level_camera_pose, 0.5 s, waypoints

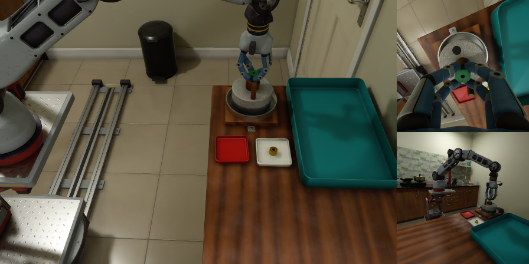R 139 652 814, 0 100 0, 92 0 -39, 7, tips 18 -11 146, 18 11 146, -18 11 146, -18 -12 147. Camera 1624, -4 75 66, 100 5 0
R535663453500600500592500461007t500500500i500500500m500500500r500500500

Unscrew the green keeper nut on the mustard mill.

R535663453500600499579500561000t500502499i500494497m500495498r500506497
